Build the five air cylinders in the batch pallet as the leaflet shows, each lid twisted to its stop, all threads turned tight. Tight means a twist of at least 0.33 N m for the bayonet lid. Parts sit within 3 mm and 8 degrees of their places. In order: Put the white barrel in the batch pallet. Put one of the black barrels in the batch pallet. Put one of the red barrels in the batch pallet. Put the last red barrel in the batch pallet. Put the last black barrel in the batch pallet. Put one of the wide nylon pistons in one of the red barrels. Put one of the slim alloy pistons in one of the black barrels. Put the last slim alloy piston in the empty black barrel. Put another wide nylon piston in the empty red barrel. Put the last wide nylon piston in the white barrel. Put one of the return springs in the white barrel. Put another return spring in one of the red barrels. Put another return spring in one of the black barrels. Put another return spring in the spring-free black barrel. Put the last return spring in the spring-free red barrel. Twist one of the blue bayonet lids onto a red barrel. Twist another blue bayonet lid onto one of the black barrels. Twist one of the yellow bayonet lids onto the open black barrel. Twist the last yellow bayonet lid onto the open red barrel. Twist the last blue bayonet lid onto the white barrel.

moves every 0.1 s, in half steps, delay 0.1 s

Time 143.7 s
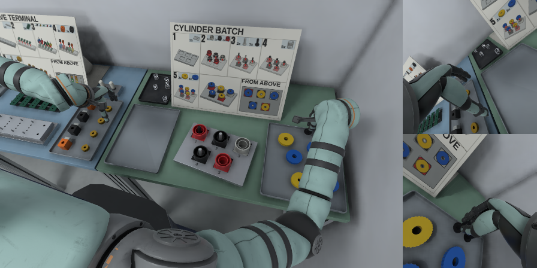C558 R577652349500600500538500592004t512530604i521545605m506549605e540630262 L415637364501600500494500400076t513506604i517417605m503417605e342577355

R410458468500466500500i498493498e496514469
R406472466500464503500t502509497e493516468
R406482466500464503500e495512470
R407486468499462501500e496508471
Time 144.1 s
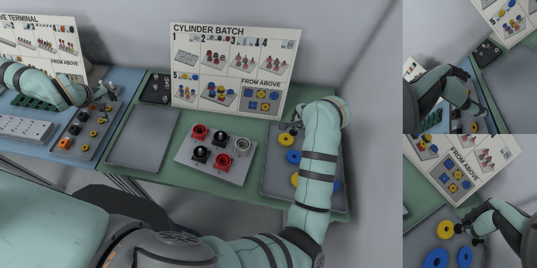C558 R560645343501600501517499599003t511530604i521544606m506549605e539633256 L415636364501600500494500400076t513506604i517417605m503417605e342577355

R407488468497462503500e497506473
R408492466498462504500e497506476
R406494466500462503500e496506477
R404494465499464501500t503510497i498495498e495506483
